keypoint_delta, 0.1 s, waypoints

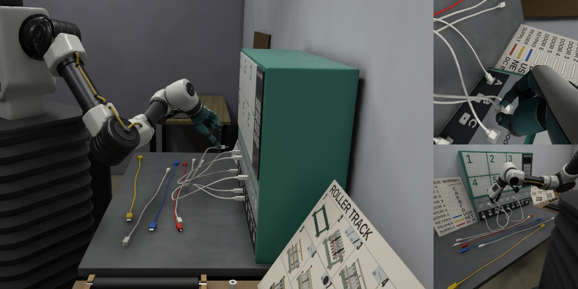R 12 399 1345, 63 75 -19, 4 22 98, 1, tips 13 36 125, 16 58 126, 6 45 63, -10 43 56, -22 42 51. Base. Camera 1386, 1 28 96, 100 -2 0

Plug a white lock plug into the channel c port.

R515562487508498514505496506t503517494i503483493m500500500r500500500l501499501
